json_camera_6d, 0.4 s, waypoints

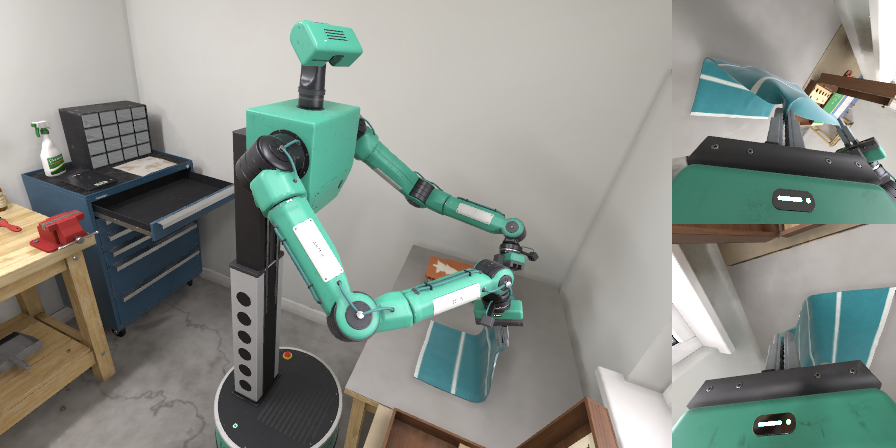R 445 313 947, 29 88 36, -87 9 48, 3. L 549 219 1161, -26 95 -20, 7 -18 -98, 5. Base. Camera 1740, 10 -88 -47
{"right": {"position": [0.445, 0.313, 0.947], "rotation": [-0.391, 0.457, -0.799, -0.872, 0.093, 0.480], "gripper": 0.003}, "left": {"position": [0.549, 0.219, 1.161], "rotation": [0.964, 0.265, 0.021, 0.071, -0.183, -0.981], "gripper": 0.005}, "base": [0.000, 0.000, 0.000]}

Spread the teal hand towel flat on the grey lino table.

{"right": {"position": [0.468, 0.348, 0.951], "rotation": [-0.392, 0.442, -0.807, -0.884, 0.061, 0.463], "gripper": 0.000}, "left": {"position": [0.573, 0.252, 1.167], "rotation": [0.978, 0.210, 0.008, 0.042, -0.156, -0.987], "gripper": 0.000}, "base": [0.000, 0.000, 0.000]}
